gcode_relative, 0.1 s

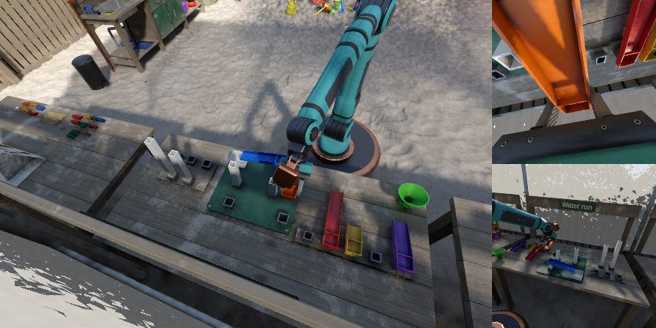R 715 -105 173, 61 4 -79, -6 100 0, 50. Camera 1101 -25 893, -50 -31 -81, -40 91 -11

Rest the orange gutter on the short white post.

G91 G1 X-11.4 Y-17.6 Z0.1 A0.1 B0.5 C0.0 S37.7
